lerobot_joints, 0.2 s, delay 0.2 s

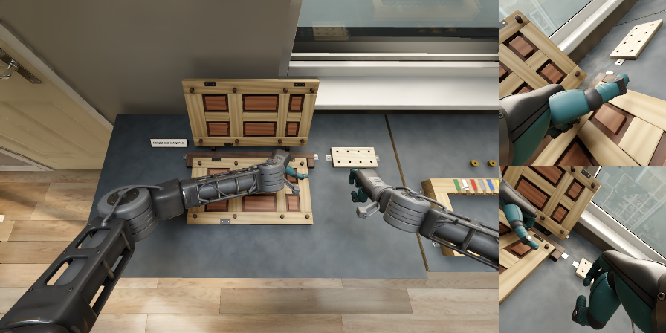R joints 60 85 -101 129 18 -45 78, 402 -334 111, 0 0 -100, 100 0 0, 10, tips 18 29 106, 18 65 107, 7 44 74, -10 40 66. L joints 50 8 -89 79 17 -57 64, 501 -115 31, 2 0 -100, -92 40 -2, 0, tips 109 -41 66, 20 -42 64, 5 -40 63, -10 -38 58. Torso joints 428. Base. Head 0 69. Camera 217 0 786, 36 0 -93, 0 -100 0
{"right_j1.pos": 60.3, "right_j2.pos": 84.9, "right_j3.pos": -100.8, "right_j4.pos": 128.5, "right_j5.pos": 18.0, "right_j6.pos": -44.7, "right_j7.pos": 78.2, "right_grip.pos": 11, "right_thumb_x.pos": 17.7, "right_thumb_y.pos": 29.0, "right_thumb_z.pos": 106.2, "right_index_x.pos": 17.5, "right_index_y.pos": 65.1, "right_index_z.pos": 107.4, "right_middle_x.pos": 6.7, "right_middle_y.pos": 43.7, "right_middle_z.pos": 73.6, "right_ring_x.pos": -9.8, "right_ring_y.pos": 40.2, "right_ring_z.pos": 65.9, "left_j1.pos": 50.1, "left_j2.pos": 8.0, "left_j3.pos": -89.0, "left_j4.pos": 78.6, "left_j5.pos": 17.0, "left_j6.pos": -57.5, "left_j7.pos": 64.2, "left_grip.pos": 0, "left_thumb_x.pos": 109.1, "left_thumb_y.pos": -41.0, "left_thumb_z.pos": 65.6, "left_index_x.pos": 20.2, "left_index_y.pos": -41.7, "left_index_z.pos": 63.9, "left_middle_x.pos": 5.3, "left_middle_y.pos": -39.9, "left_middle_z.pos": 63.3, "left_ring_x.pos": -9.8, "left_ring_y.pos": -37.8, "left_ring_z.pos": 58.5, "t1.pos": 427.9, "forward.pos": 0.0, "left.pos": 0.0, "turn_left.pos": 0.0, "pan.pos": 0.0, "tilt.pos": 68.7}

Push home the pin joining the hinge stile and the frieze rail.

{"right_j1.pos": 60.3, "right_j2.pos": 85.1, "right_j3.pos": -100.9, "right_j4.pos": 128.8, "right_j5.pos": 18.0, "right_j6.pos": -44.8, "right_j7.pos": 78.3, "right_grip.pos": 11, "right_thumb_x.pos": 17.7, "right_thumb_y.pos": 29.0, "right_thumb_z.pos": 106.3, "right_index_x.pos": 18.0, "right_index_y.pos": 65.6, "right_index_z.pos": 107.7, "right_middle_x.pos": 6.6, "right_middle_y.pos": 43.8, "right_middle_z.pos": 73.8, "right_ring_x.pos": -9.8, "right_ring_y.pos": 40.2, "right_ring_z.pos": 66.0, "left_j1.pos": 49.0, "left_j2.pos": 7.6, "left_j3.pos": -90.7, "left_j4.pos": 75.9, "left_j5.pos": 16.3, "left_j6.pos": -55.1, "left_j7.pos": 65.4, "left_grip.pos": 0, "left_thumb_x.pos": 109.2, "left_thumb_y.pos": -40.5, "left_thumb_z.pos": 65.8, "left_index_x.pos": 20.3, "left_index_y.pos": -41.2, "left_index_z.pos": 64.1, "left_middle_x.pos": 6.3, "left_middle_y.pos": -41.9, "left_middle_z.pos": 65.5, "left_ring_x.pos": -9.8, "left_ring_y.pos": -37.8, "left_ring_z.pos": 58.5, "t1.pos": 427.0, "forward.pos": 0.0, "left.pos": 0.1, "turn_left.pos": 0.0, "pan.pos": 0.0, "tilt.pos": 68.7}
